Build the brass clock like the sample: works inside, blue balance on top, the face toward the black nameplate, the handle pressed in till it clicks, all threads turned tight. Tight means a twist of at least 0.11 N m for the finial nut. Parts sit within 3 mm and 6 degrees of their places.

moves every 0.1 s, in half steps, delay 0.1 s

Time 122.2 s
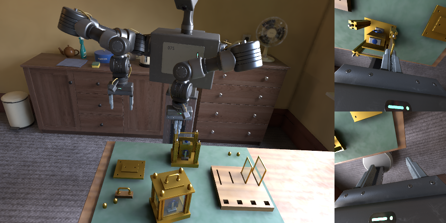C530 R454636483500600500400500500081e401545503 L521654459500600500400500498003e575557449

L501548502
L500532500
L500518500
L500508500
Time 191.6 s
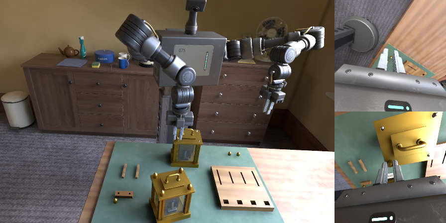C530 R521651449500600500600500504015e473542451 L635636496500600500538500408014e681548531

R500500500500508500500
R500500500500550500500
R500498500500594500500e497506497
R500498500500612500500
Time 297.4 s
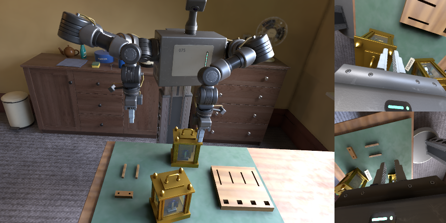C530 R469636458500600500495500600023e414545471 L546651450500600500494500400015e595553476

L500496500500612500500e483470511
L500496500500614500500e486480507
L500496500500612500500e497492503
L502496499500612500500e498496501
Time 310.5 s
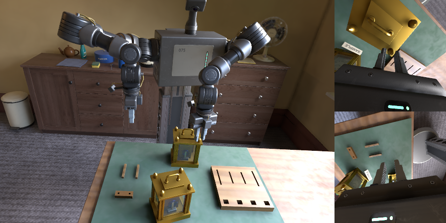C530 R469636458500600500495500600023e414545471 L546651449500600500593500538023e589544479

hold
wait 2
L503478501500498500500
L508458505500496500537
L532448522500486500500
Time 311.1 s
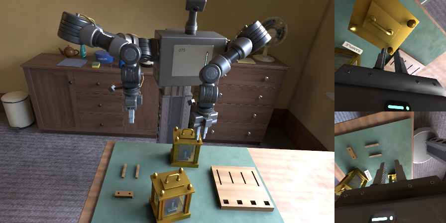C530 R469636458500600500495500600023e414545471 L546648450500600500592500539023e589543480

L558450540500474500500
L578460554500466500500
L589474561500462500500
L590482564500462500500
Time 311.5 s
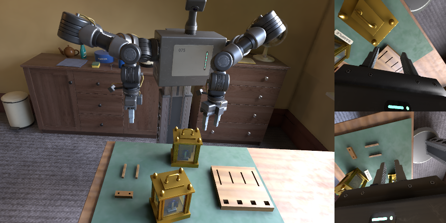C530 R469636458500600500495500600023e414545471 L560638459500600500582500557060e603533484

L590486564500460500500
L590486564502460499500
L590486563502462499500
L586488560502464499500e582482548
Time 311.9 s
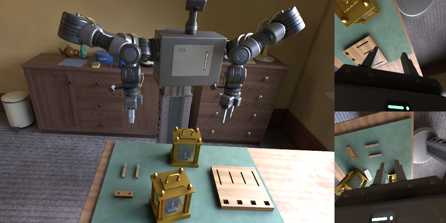C530 R469636458500600500495500600023e414545471 L582634474500600499559500581060e629528493

L575490553502468499500e569484547
L555492539500476500500e553490538
L538494526500484500500
L518496513502492499500
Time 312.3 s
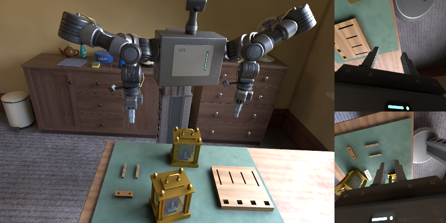C530 R470636458500600500495500600023e414545471 L594633483500600499544501590060e640526500

hold
hold
hold
hold
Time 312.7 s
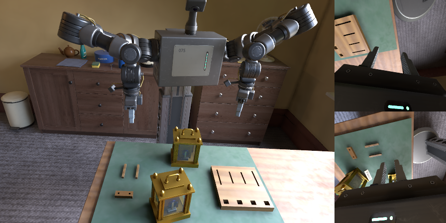C530 R469636458500600500495500600023e414545471 L596632484500600500542500591060e642525502

hold
hold
hold
hold
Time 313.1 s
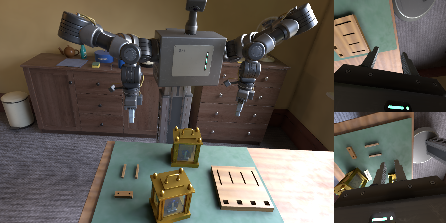C530 R469636458500600500495500600023e414545471 L596632484500600500542500591060e642525502

hold
hold
hold
hold
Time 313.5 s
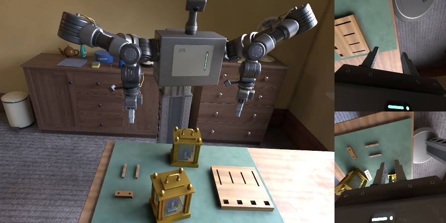C530 R469636458500600500495500600023e414545471 L596632484500600500542500591060e642525502

done
